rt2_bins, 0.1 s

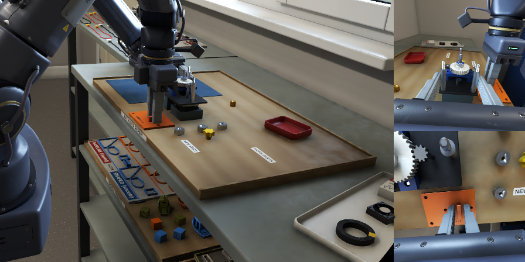R 421 33 33, 0 0 -100, -1 -100 0, 16. L 510 116 81, 0 -99 -13, -100 0 0, 65. Camera 37 -844 405, 45 80 -39, 88 -46 8

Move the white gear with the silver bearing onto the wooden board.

0 128 128 131 128 128 128 205 128 128 128 128 128 128 126
